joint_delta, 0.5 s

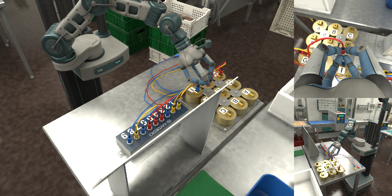R joints 67 -112 40 74 22 27 149, 644 199 128, 65 17 -74, -34 -81 -48, 13, tips 0 -20 157, 19 0 157, 0 13 154, -12 0 153. Torso joints 561. Base. Camera 1009 -427 717, -53 46 -71, 66 75 -1

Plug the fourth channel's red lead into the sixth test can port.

R472567562436477494477487t500506498i491500496m500499499r501500500 T499 B500500500
